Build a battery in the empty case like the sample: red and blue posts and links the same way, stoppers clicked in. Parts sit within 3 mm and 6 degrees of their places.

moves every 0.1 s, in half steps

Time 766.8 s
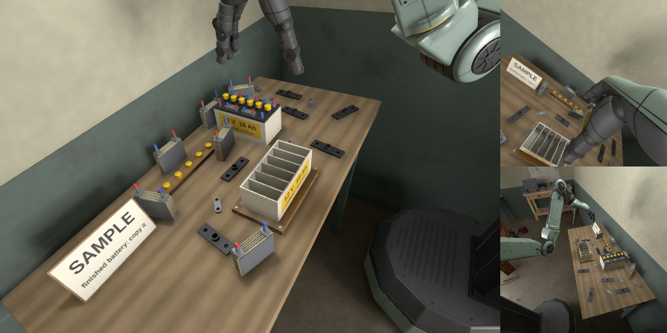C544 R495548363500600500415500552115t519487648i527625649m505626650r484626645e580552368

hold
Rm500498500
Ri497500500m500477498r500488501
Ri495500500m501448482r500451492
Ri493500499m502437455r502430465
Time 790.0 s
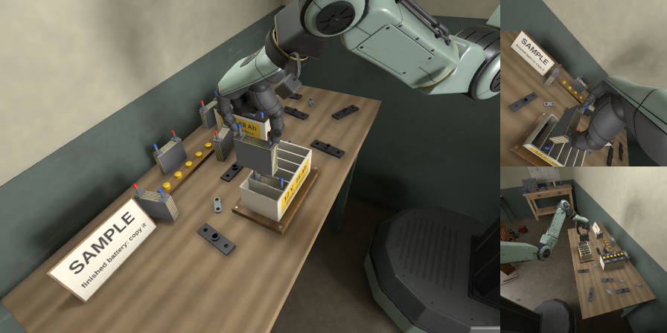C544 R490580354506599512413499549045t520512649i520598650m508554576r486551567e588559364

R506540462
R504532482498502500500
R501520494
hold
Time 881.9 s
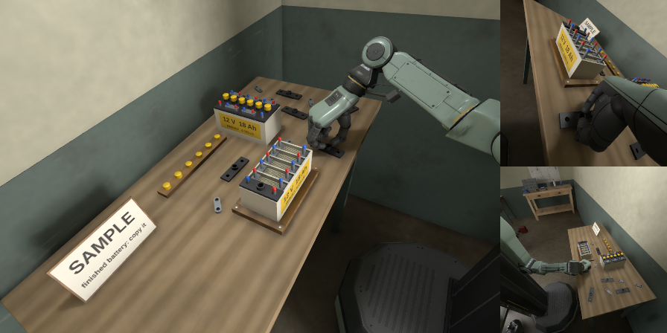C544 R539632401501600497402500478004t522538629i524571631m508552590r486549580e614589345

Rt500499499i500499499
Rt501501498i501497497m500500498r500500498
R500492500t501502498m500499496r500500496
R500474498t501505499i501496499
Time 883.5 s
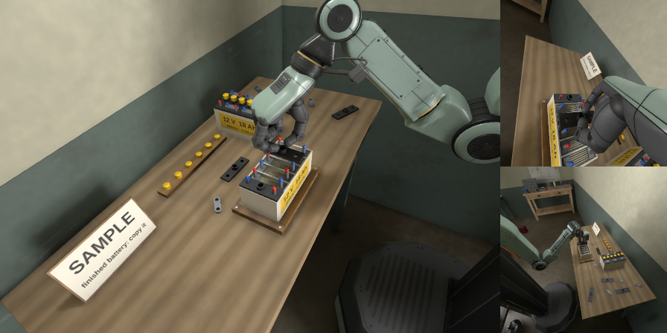C544 R501599362503600498405502468004t522538629i525569631m508554576r486551567e597587354

R447522445497494503500
R467524466
R485520484
R495510495500500502500
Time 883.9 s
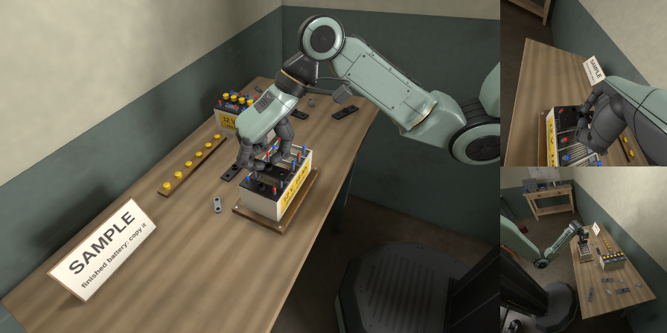C544 R495603356501600497406500466004t522538629i525569631m508554576r486551567e594587353

Rt501506497i501494497
Rt501504498i501496498r500500501
R500500502m500500502r500499502
Rm500499503r500499503
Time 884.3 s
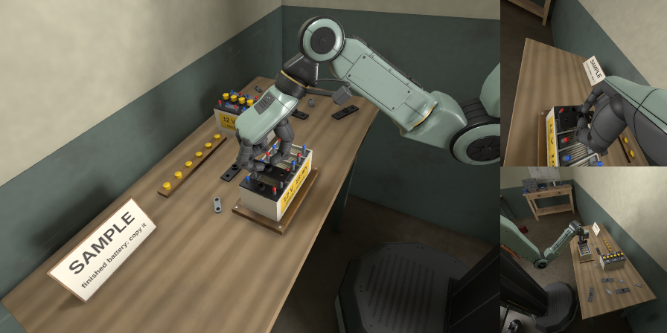C544 R495603356501600497406500466004t522538629i525569631m508554577r486551568e594587353

Ri500497498m500499503r500499503
hold
hold
R500502500
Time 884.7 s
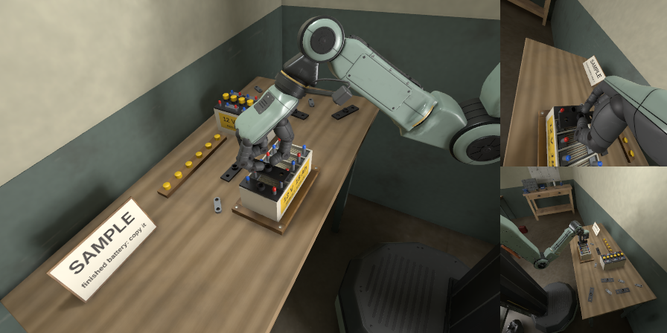C544 R495603356501600497406500466004t523538629i524570631m508553579r486550571e594587353

R500504502500498502500
R498504502501498504500
R498504502501500504500
R500506500499500504500
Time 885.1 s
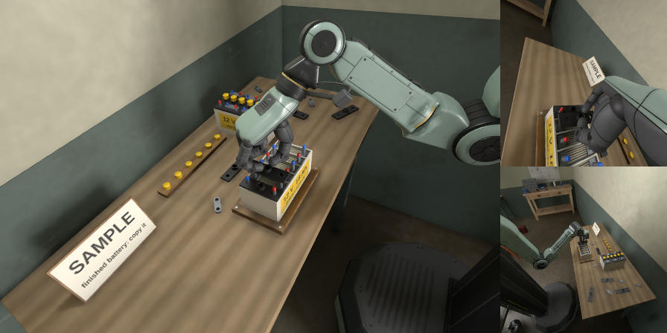C544 R494604356498600497406498465004t523538629i524570631m508553579r486550571e595587352

R500508500
R500510502
R500512502
R500512500
